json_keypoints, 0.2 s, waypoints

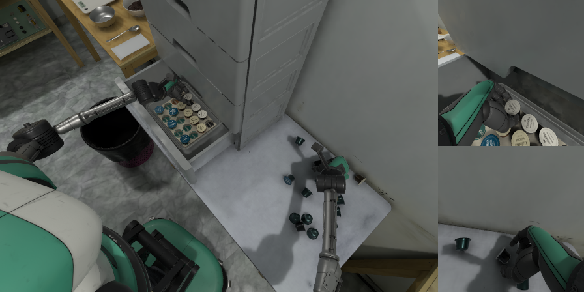R 693 -296 35, 19 33 -92, 87 -50 0, 30, tips 15 16 124, 15 78 126, 6 43 74, -10 40 66, -21 39 60. L 620 263 70, 30 -48 -82, -76 -65 10, 13, tips 15 -28 124, 16 -67 125, 6 -45 62, -10 -43 56, -22 -42 51. Base. Camera 235 -205 850, 33 28 -90, 60 -80 -3
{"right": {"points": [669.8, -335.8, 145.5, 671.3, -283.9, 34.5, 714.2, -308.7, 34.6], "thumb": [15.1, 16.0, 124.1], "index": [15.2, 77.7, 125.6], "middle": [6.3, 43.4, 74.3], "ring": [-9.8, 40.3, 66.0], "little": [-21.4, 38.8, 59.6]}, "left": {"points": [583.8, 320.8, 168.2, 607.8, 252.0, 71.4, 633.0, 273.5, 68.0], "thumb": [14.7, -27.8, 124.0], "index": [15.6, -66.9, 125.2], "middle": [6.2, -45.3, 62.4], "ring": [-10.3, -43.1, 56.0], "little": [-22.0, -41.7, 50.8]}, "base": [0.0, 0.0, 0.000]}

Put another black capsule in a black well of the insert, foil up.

{"right": {"points": [670.7, -330.5, 132.7, 672.7, -278.8, 21.6, 715.4, -303.9, 21.7], "thumb": [15.2, 15.7, 124.1], "index": [15.3, 77.9, 125.6], "middle": [6.2, 43.5, 74.6], "ring": [-9.9, 40.5, 65.4], "little": [-21.3, 39.3, 59.5]}, "left": {"points": [583.6, 320.4, 162.8, 612.6, 256.0, 65.3, 627.7, 269.0, 63.2], "thumb": [16.0, -36.9, 121.5], "index": [16.6, -56.9, 122.6], "middle": [6.2, -44.5, 62.9], "ring": [-10.7, -42.6, 55.6], "little": [-21.3, -40.8, 51.4]}, "base": [0.2, 0.2, 0.000]}
